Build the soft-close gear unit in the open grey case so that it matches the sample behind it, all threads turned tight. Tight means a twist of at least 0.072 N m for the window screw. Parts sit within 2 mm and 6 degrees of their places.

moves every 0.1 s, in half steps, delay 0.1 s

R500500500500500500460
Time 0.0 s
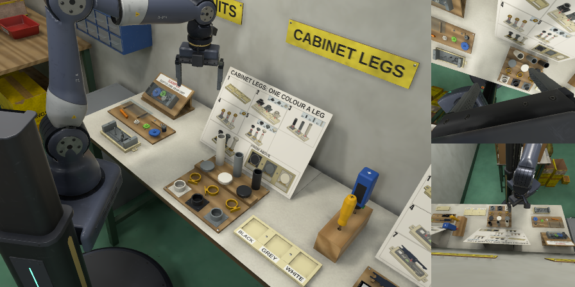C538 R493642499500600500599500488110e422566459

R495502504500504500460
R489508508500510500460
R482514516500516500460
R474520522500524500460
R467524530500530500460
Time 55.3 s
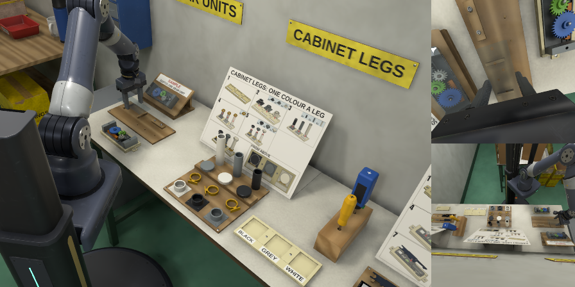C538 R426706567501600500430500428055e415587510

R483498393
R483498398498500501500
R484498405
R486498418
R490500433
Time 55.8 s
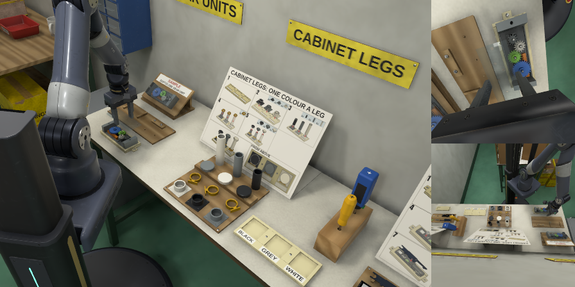C538 R421706539500600500430500428055e413576495

R493506458
R496510475
R499508488
R499504496
hold
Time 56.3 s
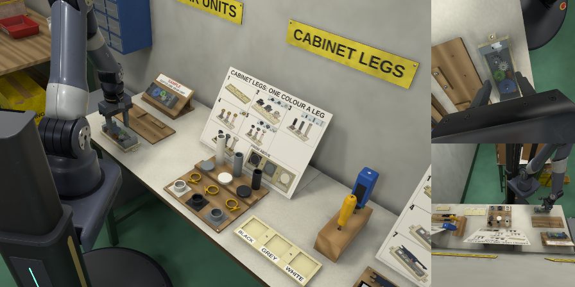C538 R419708529500600500430500428055e412574491

R500500500
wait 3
R502500499
R502502499
hold
R502504499
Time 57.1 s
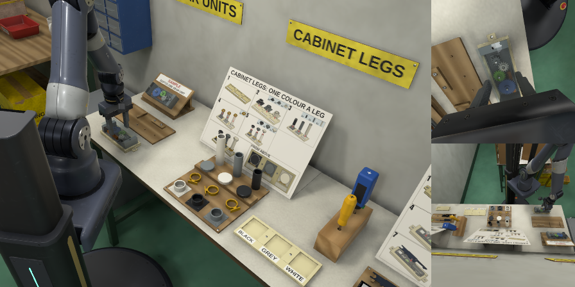C538 R419708529500600500430500428055e412574492

R500506497
R499506498
R500506500
hold
R502502499
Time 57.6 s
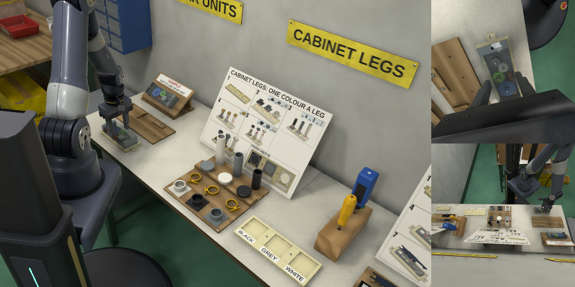C538 R419710529500600499430500428055e413575494

hold
hold
R500500500501500502510
R500500500501500502508
hold
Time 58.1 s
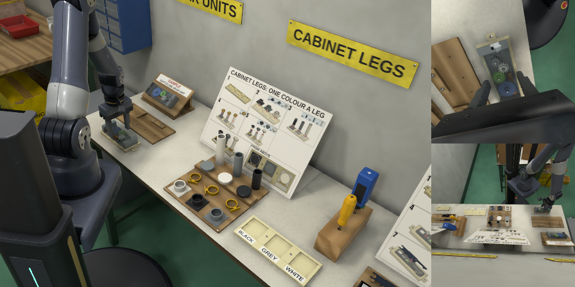C538 R419710529500600500430500428064e413575494

hold
R500496497
R502486499
R504476502
R514468512
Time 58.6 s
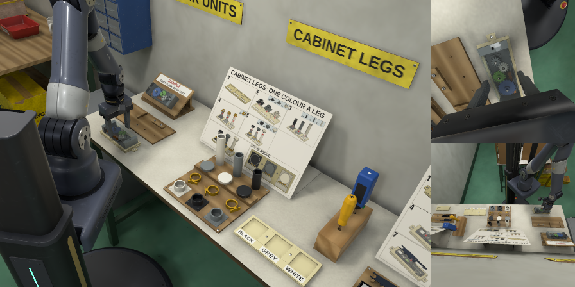C538 R419708529500600500430500428063e413575492

R529468526
R549480543
R566494558499502498500
R572502563
R573500565500500500500
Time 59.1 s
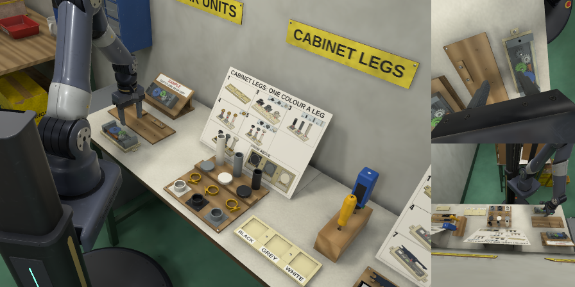C538 R431703540500600500430500429063e417575492

R571500562
R565504557
R547520540
R528532524
R513532510
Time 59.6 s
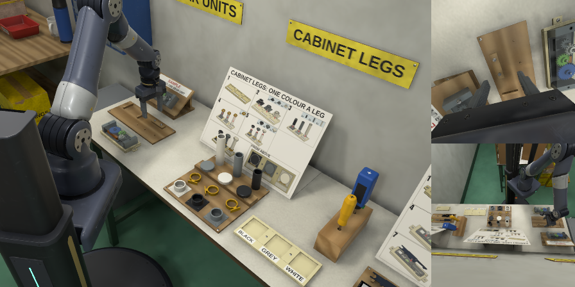C538 R448706554499600499430499429063e426583502

R503522500
R500512497
R499506498
hold
hold
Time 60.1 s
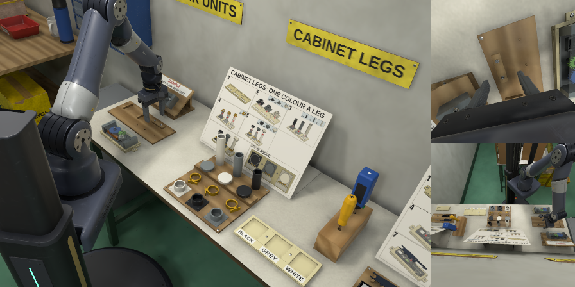C538 R449711555500600500430500429063e428587506

hold
R502500499500500500460
R500504500500500500460
R500512500500500500460
R500518500500500500466
R502514499
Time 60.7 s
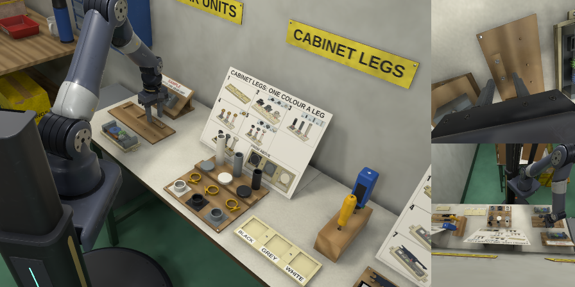C538 R449713555500600500430500429036e429588507

R500506497
R499502498
hold
R500500500
hold
R500502497
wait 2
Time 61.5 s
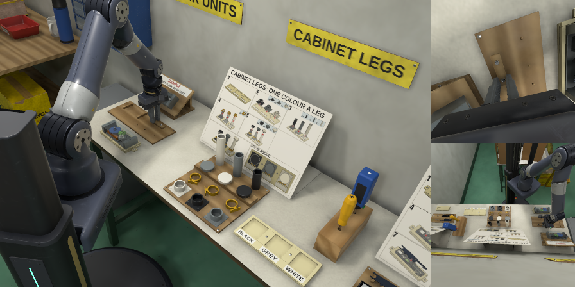C538 R449714555500600500430500429016e429589508

R500502497500500500484
hold
hold
R499502498
R499494498
R499482498
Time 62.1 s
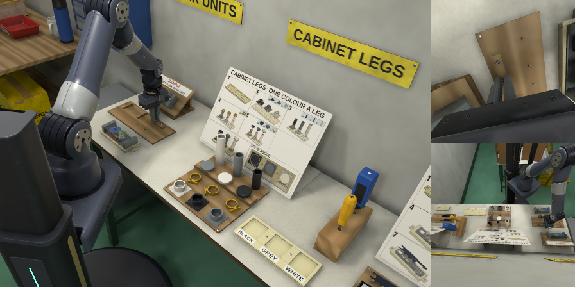C538 R449714556500600500430500429008e429589508

R496464498
R491446494
R468448487
R432472476
R408490467
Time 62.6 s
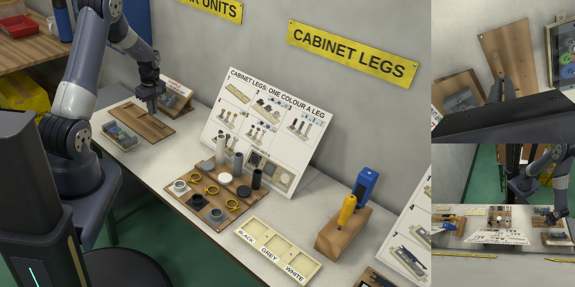C538 R445705554500600500430500429008e425583502

R401496464
R401498464
R406500465
R416500468
R431500474
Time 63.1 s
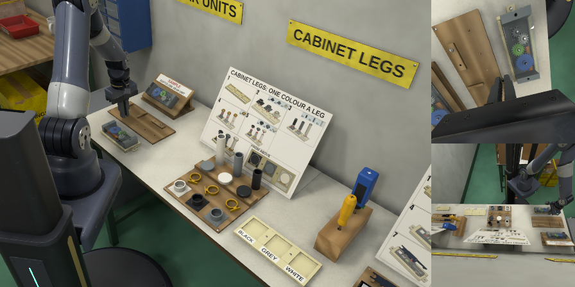C538 R419704545500600500430500429008e412577497

R448502481
R469506488
R485508494
R495508496
hold
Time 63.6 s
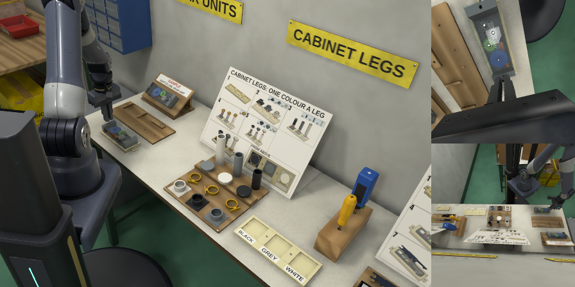C538 R407705541500600500430500429008e406576495

hold
R502500499
hold
R500500500502500499500
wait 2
R503500498
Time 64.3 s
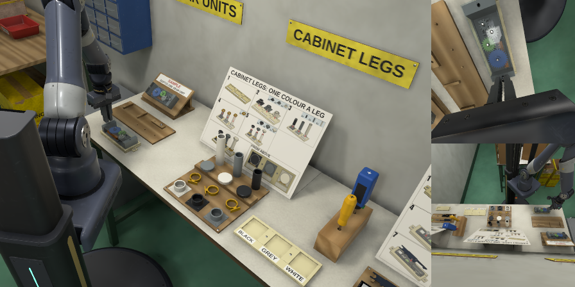C538 R406706541500600500430500429008e406576496

R503502498
R502504499
R500506497
R500508497
R502506499
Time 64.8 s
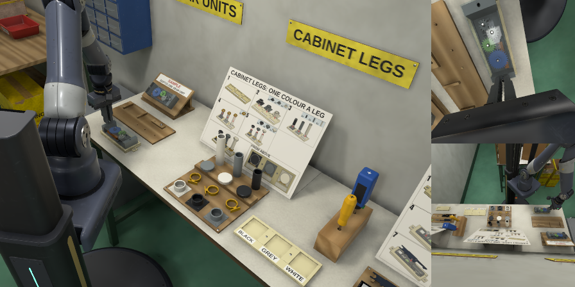C538 R407707540500600500430500429008e406576496

hold
hold
R502500499
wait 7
R502500499500500500510
R502500499500500500508
hold
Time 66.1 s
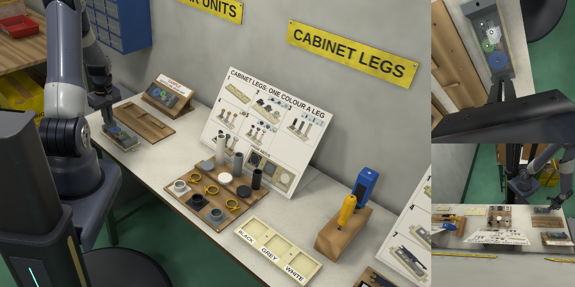C538 R407707540500600500430500429012e406577497

R500498500
R500496500
R502488499
R510480500
R530478503
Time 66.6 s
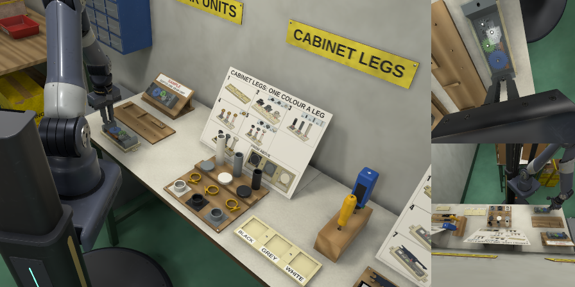C538 R407706541500600500430500429016e406576496

R550482507498500501500
R574490512
R588496514
R595500514
R594500512
